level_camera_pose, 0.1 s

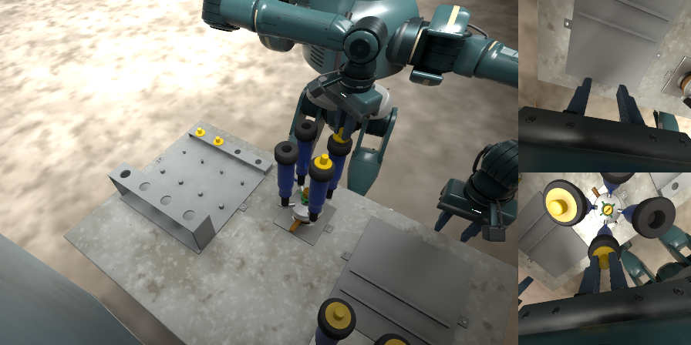R 164 473 502, -3 100 -1, -52 0 86, 14. L 377 586 310, -1 100 -1, -86 0 51, 40. Base. Camera 1537, -4 77 64, 100 5 0
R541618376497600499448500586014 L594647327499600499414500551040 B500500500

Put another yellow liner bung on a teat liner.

R541623375497600499448499586008
